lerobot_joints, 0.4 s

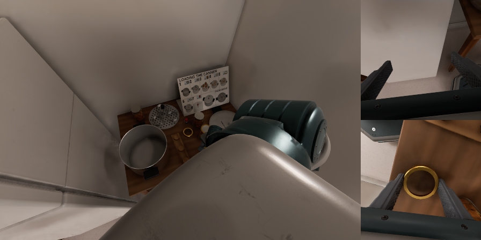R joints -35 38 -4 121 28 -79 125, 209 -393 787, 0 1 -100, 97 -23 0, 72. L joints -28 -2 43 130 53 -83 124, 314 373 920, 61 -27 -74, -40 -92 0, 128. Torso joints 921. Base. Head -44 56. Camera 101 -51 1635, 40 -39 -83, -70 -71 0
{"right_j1.pos": -35.1, "right_j2.pos": 37.5, "right_j3.pos": -4.1, "right_j4.pos": 120.7, "right_j5.pos": 28.0, "right_j6.pos": -78.6, "right_j7.pos": 124.6, "right_grip.pos": 56, "left_j1.pos": -27.8, "left_j2.pos": -2.4, "left_j3.pos": 43.3, "left_j4.pos": 129.9, "left_j5.pos": 52.8, "left_j6.pos": -83.2, "left_j7.pos": 124.2, "left_grip.pos": 100, "t1.pos": 921.5, "forward.pos": 0.0, "left.pos": 0.0, "turn_left.pos": 0.0, "pan.pos": -44.4, "tilt.pos": 55.8}

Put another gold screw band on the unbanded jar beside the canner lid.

{"right_j1.pos": -36.4, "right_j2.pos": 54.3, "right_j3.pos": -1.8, "right_j4.pos": 133.5, "right_j5.pos": 39.9, "right_j6.pos": -82.7, "right_j7.pos": 111.9, "right_grip.pos": 48, "left_j1.pos": -27.7, "left_j2.pos": -2.4, "left_j3.pos": 43.3, "left_j4.pos": 130.0, "left_j5.pos": 52.8, "left_j6.pos": -83.3, "left_j7.pos": 124.3, "left_grip.pos": 100, "t1.pos": 920.8, "forward.pos": 0.0, "left.pos": 0.0, "turn_left.pos": 0.0, "pan.pos": -44.3, "tilt.pos": 55.8}
